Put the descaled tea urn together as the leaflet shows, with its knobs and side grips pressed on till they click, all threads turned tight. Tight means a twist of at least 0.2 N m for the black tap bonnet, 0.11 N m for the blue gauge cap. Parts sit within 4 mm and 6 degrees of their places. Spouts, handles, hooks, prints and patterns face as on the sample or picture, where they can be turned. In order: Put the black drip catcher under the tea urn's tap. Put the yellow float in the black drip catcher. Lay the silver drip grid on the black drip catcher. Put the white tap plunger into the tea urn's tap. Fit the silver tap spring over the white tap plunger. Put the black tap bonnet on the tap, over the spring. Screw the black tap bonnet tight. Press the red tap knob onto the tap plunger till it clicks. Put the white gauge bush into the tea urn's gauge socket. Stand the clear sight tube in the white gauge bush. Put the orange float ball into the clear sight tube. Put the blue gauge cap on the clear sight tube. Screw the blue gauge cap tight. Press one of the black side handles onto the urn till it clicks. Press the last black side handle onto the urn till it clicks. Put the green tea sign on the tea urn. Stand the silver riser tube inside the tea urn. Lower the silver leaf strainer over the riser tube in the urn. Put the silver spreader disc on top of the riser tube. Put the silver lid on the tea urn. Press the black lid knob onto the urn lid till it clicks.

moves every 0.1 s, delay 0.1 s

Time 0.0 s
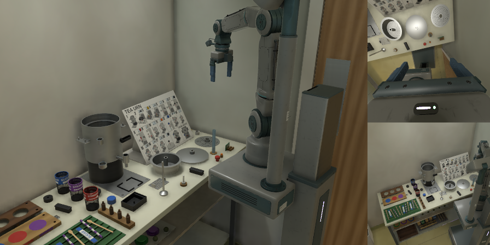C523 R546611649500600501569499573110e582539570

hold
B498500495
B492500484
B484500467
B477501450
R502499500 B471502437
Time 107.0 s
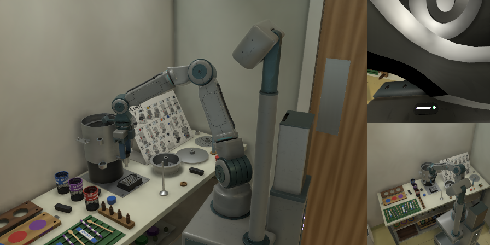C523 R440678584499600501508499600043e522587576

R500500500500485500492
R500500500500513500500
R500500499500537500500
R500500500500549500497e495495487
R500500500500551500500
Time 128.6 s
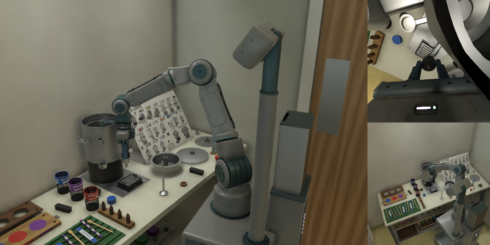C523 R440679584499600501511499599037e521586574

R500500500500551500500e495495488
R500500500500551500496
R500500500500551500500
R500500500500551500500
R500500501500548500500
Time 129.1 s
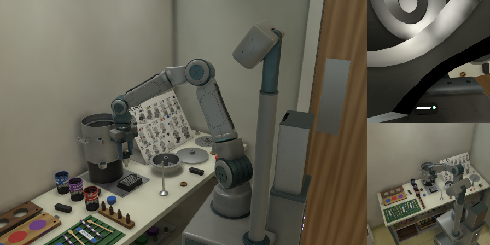C523 R440679584499600501586500552037e519584567

R500500501500534500500
R500500501500519500500
hold
R500500501501502500500
hold
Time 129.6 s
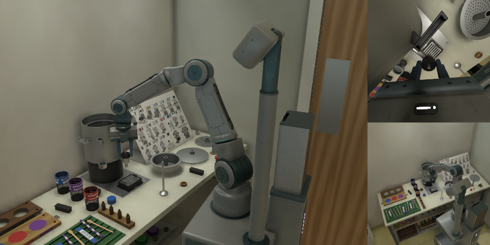C523 R440679584500600501598500520037e518583565

hold
R501500501500479500510e504502507
R501500501500459500506
R500500501500450500500
R499500499500449500500
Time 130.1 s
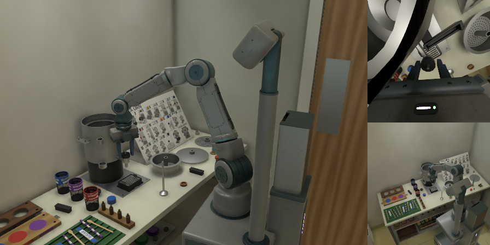C523 R440679584499600501579500561043e519584568

R500500499500449500500e505504514
R501500500500449500500
R500500500500449500500
R499500499500452500500
R500500500500466500500
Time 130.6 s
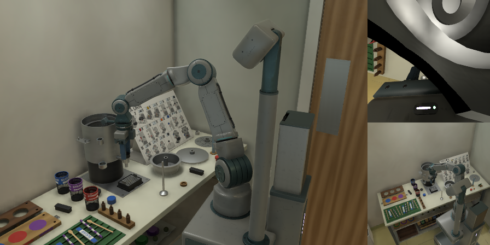C523 R440679584499600501500499600043e521586575

R501500500500485500492
R500500500500513500500e499500499
R500500500500537500496
R500500500500549500500
R500499500500551500500
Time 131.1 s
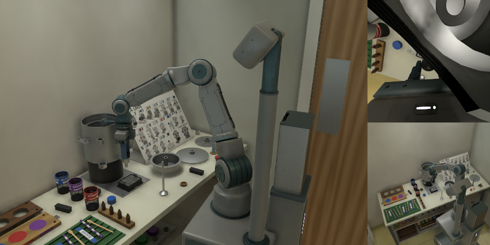C523 R440679584499600501520500598038e521586574

R500499500500551500500
R500499500500549500500e496497490
R500500500500500500504
hold
R500500500500487500507
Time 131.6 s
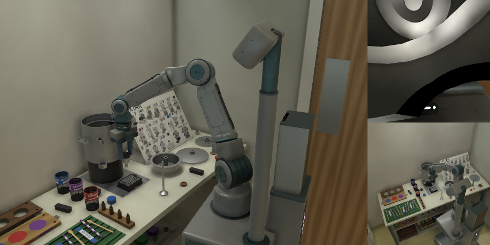C523 R440679584499600501561500579037e520585570

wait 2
R500500500500500500505
hold
R500500501501502500500
R500500501501513500500
R500500501500525500500
R500500501500529500500
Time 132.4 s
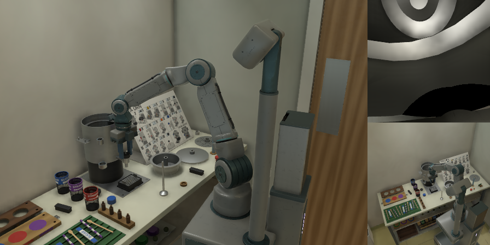C523 R440679584499600501566500575036e519585569

R500500501501526500500
R501500500500521500500
R501500500500516500500
R500500500
hold
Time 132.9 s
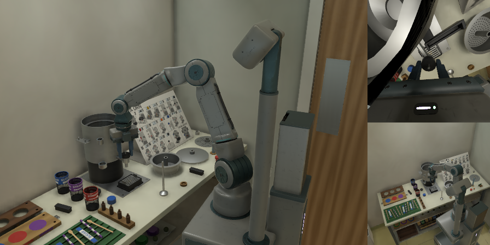C523 R440679584499600501590500544037e518584566

hold
R500500500500502500510
R500500500500502500506
hold
hold
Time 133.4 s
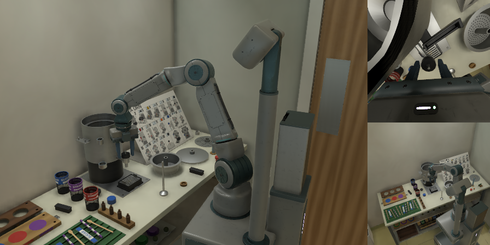C523 R440679584499600501591500542043e518584566

hold
hold
R503494493
R507488486
R512484481
R516484483500501500500
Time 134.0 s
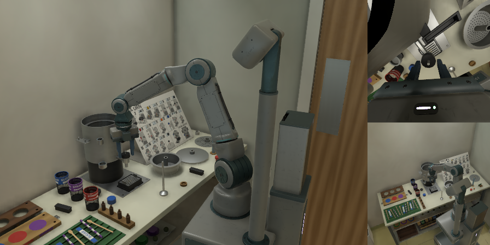C523 R442676580499600501591500542043e522581561

R524488490
R532493499500502500500
R542499510500503500500
R548504518500503499500
R551507523500503499500
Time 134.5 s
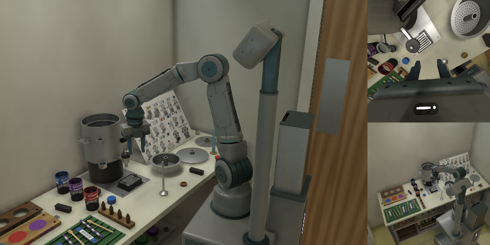C523 R458672580499600501592501539043e534575550

R550510525499504500500
R549511527500504500500
R548512529500504500500
R547513529500504499500
R546514530500504499500
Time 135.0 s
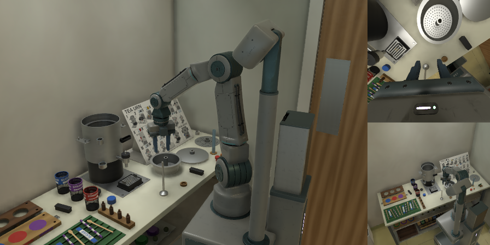C523 R483678595499600501594501533043e541573545

R546514530500503500500
R546514530500503500500
R546514530500504500500
R545515531500504499500
R545516531501504499500
